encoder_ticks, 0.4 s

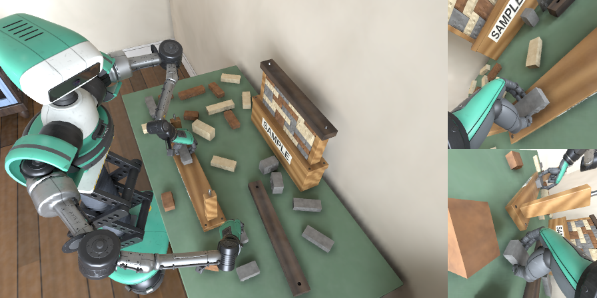R joints 88 50 -101 64 141 -60 -130, 595 -248 828, 44 19 -88, -41 91 0, 38, tips 15 20 124, 23 73 126, 6 73 125, -10 40 63, -21 39 56. L joints 96 37 -108 131 54 -101 118, 361 111 848, -17 12 -98, -89 -43 11, 39, tips 15 -19 124, 24 -73 125, 6 -73 125, -10 -43 56, -22 -42 51. Torso joints 235. Base. Camera 572 -669 1837, -3 63 -78, 100 5 0
3050,2617,904,2781,3651,1361,566,38,15,20,124,23,73,126,6,73,125,-10,40,63,-21,39,56,3136,2470,820,3539,2664,899,3393,39,15,-19,124,24,-73,125,6,-73,125,-10,-43,56,-22,-42,51,235,0,0,2048

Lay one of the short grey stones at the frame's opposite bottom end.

3186,2733,868,2992,3567,1465,827,23,19,58,110,22,52,120,5,53,118,-10,40,59,-21,40,54,3144,2473,830,3546,2678,892,3390,45,15,-17,124,23,-77,126,6,-76,126,-10,-42,56,-22,-42,51,236,0,0,2048
